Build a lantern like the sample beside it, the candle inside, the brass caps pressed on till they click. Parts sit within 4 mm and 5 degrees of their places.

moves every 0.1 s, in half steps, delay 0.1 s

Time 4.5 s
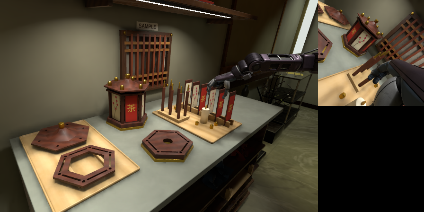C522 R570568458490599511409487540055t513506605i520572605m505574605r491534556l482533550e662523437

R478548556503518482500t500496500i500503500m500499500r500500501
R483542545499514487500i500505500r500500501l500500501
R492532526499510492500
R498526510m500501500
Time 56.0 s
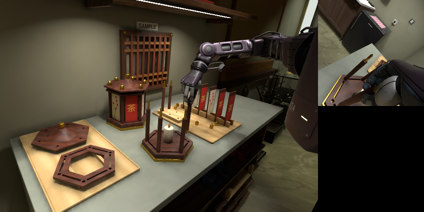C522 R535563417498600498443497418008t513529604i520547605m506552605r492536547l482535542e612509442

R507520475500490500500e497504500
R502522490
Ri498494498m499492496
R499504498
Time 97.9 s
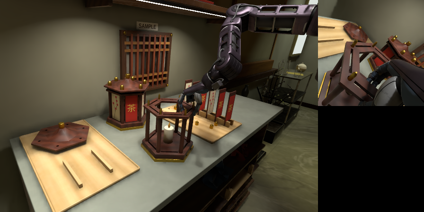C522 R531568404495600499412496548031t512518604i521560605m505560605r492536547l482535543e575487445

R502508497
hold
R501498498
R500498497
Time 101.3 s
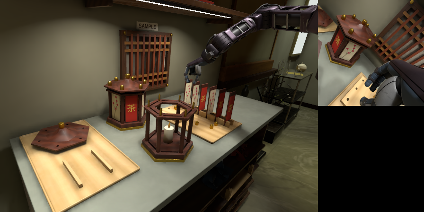C522 R540553459498600499420499561017t513525604i520554605m505555604r492534554l482533549e615481472

R513504605500508500500m500502501e549516512
R514504604500508500500i500501500
R514502604501508498500
R513502602501508498500
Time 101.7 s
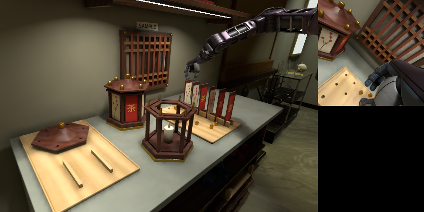C522 R544554482499600499424500565022t513522604i520556606m505557605r492534555l482533550e624484474

R513504602501510498500
R513506605502510501500e496504499
R513506602502508501500
R512506590501506498500
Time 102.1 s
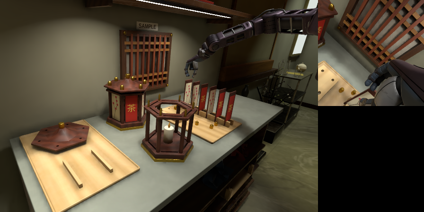C522 R547556505499600499428500570022t513522604i520557606m505557605r492534555l482533550e625485474

R512508574501506498500
R506512545503504500500
R503516520503502500500
R502510504
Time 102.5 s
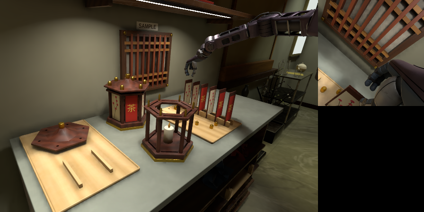C522 R548558519500600499431500572022t513522604i520557606m505557605r492534555l482533550e621488474

R501504498
hold
hold
hold
hold
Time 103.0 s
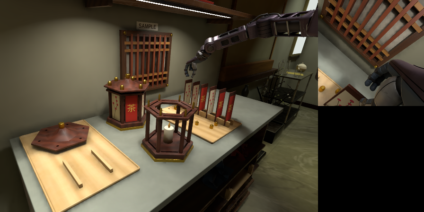C522 R548560519500600500431500572022t513522604i520557606m505557605r492534555l482533550e620490473

R501496496
hold
R501496496
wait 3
R498514499t500503499i500498499m500498499
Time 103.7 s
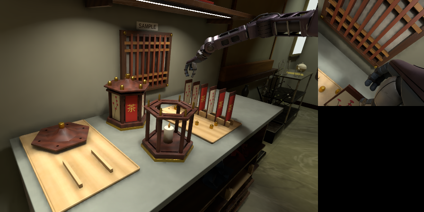C522 R548559519500600500431500572022t513522604i520557606m505557605r492534555l482533550e620489473

R496528499t501507499i500496499m500496499r500500498l500500498
R496534499t500504500i500495500m500495500r499500500l500500499
R500532497
R501520496t499502501i500497501m500496501r500500501l500500501
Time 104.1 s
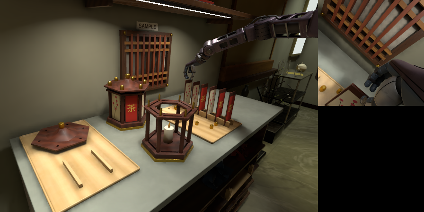C522 R548564519500600500431500572014t513527604i520553605m505553605r492534554l482533549e618492473

Rt500503500i500495500m500495500
Rt500504500i500495500m500495500
Rt500505500i500494500m500494500
Ri500494500m500495500
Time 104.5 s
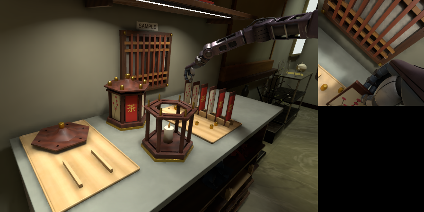C522 R548567519500600500431500572007t513529604i520548606m505548605r492534555l482533550e617494472

Rm500495499
Rt500505498i499497498m500498498
Rt501511496i499496498m500497497r500500498l501500498
Rt502515494i498495497m500495497
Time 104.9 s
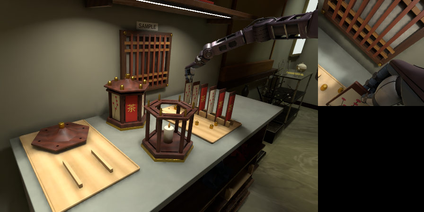C522 R548567519500600500431500572002t513530605i520544606m505545606r492534555l482533550e617494472

Rr500500497
R501490498i498493497m499493497l501500498
R502476497r500500498
R501464496r500500498l500500498
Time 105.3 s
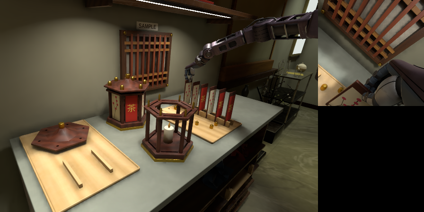C522 R548567520500600500431500572000t513532604i519545605m506545605r492534553l483533548e617494473

R499458494
R494458488500496500500r500500498l500500498e508474503
R485460476502492501500
R473460457503484500500r500500498l500501498
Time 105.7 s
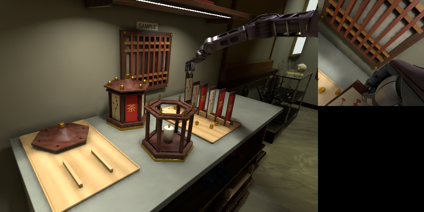C522 R547559519500600500430500572000t513532604i520545605m505545605r492534551l482533546e619489473

R462456438503478500500
R454452422502472501500
R454450412502468501500r500501499l500501499e495470496
R457448407502468501500
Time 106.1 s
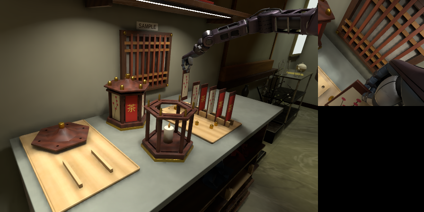C522 R539550508499600502420498560000t513532604i520545605m505545605r492534549l482534544e619484473

R463448404502468501500
R465450401502468501500
R465452401500468500500t501513496r499501499
R467452402500470500500e484472491
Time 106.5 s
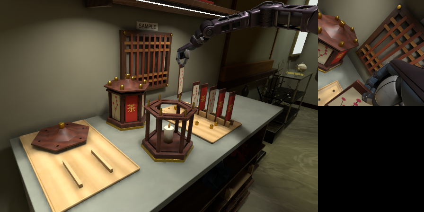C522 R530539488498600503408497540000t513532604i520545605m505545605r492535548l482535543e618478472

R469452401502470501500e478470489
R469452399502468501500e475470486
R471452400500468500500
R469452401500470500500
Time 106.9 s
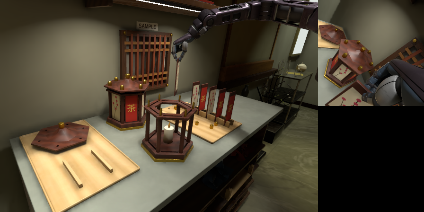C522 R523529467497600504402496518000t513532604i520545605m505545605r491535547l482535543e613472470

R469454401502470501500
R470456397500468503500
R474458395500468500500e462476474
R477464395500470500500e459478471
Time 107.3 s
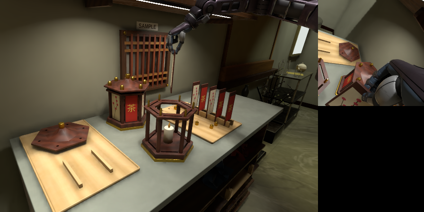C522 R516520447495600504400495495000t513532604i520545605m505545605r491535547l482535543e605468466

R478470393502470501500e456484469
R475478391500468503500e451490465
R471486393500466503500e446496462
R467498395499466502500e441506458
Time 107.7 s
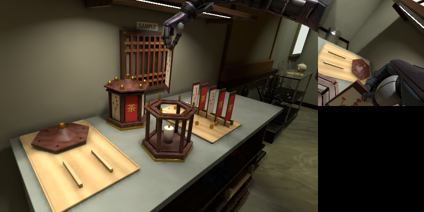C522 R511513424494600503404495472000t513532604i520545605m505545605r491535547l482535543e595464459

R459512399500468500500
R459524416500472503500
R463536439500478503500
R475540463500486503500
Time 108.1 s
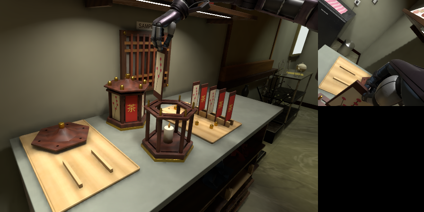C522 R502515404493600502413495450000t513532604i520545605m505545605r491535547l482535543e582467449

R488536483
R499524494
R502510497
hold
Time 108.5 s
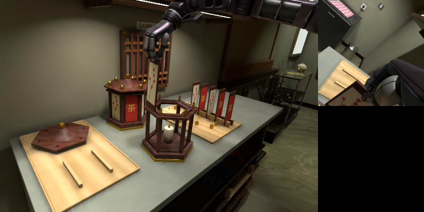C522 R498523399492600502417494445000t513532604i520545605m505545605r491535547l482535543e578473446

hold
R506500499502500501500
R510502503503500500500
R515502504
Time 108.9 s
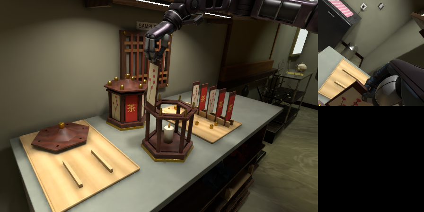C522 R499523400491600502417494445000t513532604i520545605m505545605r491535547l482535543e578473446

R513502502504500498500
R509500502
R504500498
hold
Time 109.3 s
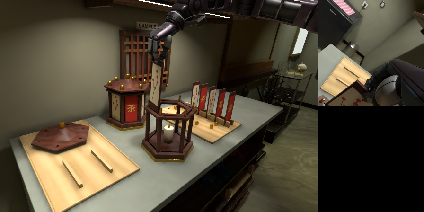C522 R501524401492600504417496445000t513532604i520545605m505545605r491535547l482535543e579472447

hold
hold
hold
Rt500513495i499494498r500501499
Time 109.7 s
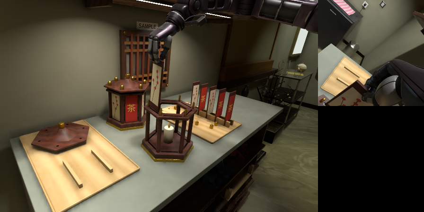C522 R501524401492600504417496445000t513532604i520545605m505545605r491535547l482535543e579472447

hold
hold
R502500497500498500500
hold
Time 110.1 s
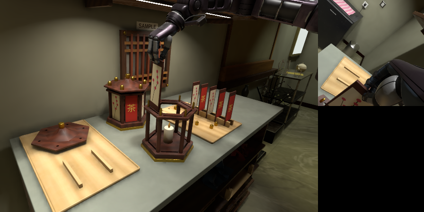C522 R501524401492600504417496445000t512532604i520545606m505545605r491536547l482535543e579472447

R501500496
R501502496
R501504496
R502506497
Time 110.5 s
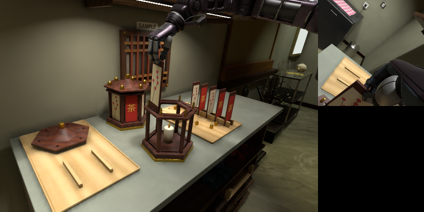C522 R501524401492600504417496444000t512532604i520545606m505545605r491536547l482535543e579473448

R504506495
R502498497
R500500497
hold
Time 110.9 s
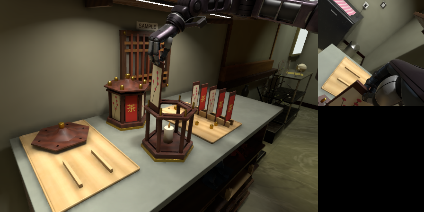C522 R501525401492600504417496444000t512532604i520545606m505545605r491536547l482535543e579473448

hold
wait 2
R502496497
R502492497
R500490497
